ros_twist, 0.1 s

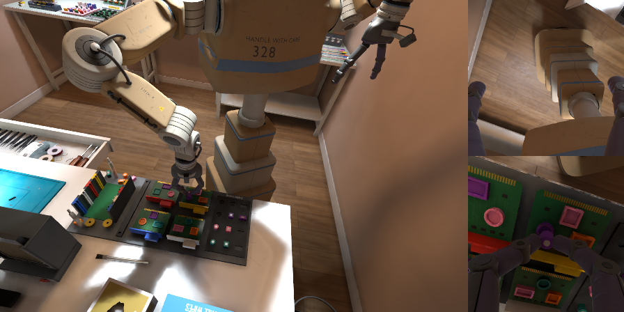R 265 -355 61, 0 1 -100, 27 96 0, 10, tips 0 -13 145, 0 14 146. L 281 144 438, 0 0 -100, 0 -100 0, 126, tips 0 75 146, 0 -74 147. Base. Camera 682 -431 689, -61 33 -72, 38 92 11

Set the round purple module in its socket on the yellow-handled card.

right_twist: {linear: {x: 0.002, y: -0.010, z: -0.028}, angular: {x: 0.00, y: 0.00, z: 0.00}}
right_gripper: {position: 0.000}
right_thumb: {thumb_x: 0.000, thumb_y: 0.000, thumb_z: 0.000}
right_index: {index_x: 0.000, index_y: 0.000, index_z: 0.000}
left_twist: {linear: {x: 0.000, y: 0.000, z: 0.000}, angular: {x: 0.00, y: 0.00, z: 0.00}}
left_gripper: {position: 0.126}
left_thumb: {thumb_x: 0.000, thumb_y: 0.000, thumb_z: 0.000}
left_index: {index_x: 0.000, index_y: 0.000, index_z: 0.000}
cmd_vel: {linear: {x: 0.000, y: 0.000}, angular: {z: 0.00}}
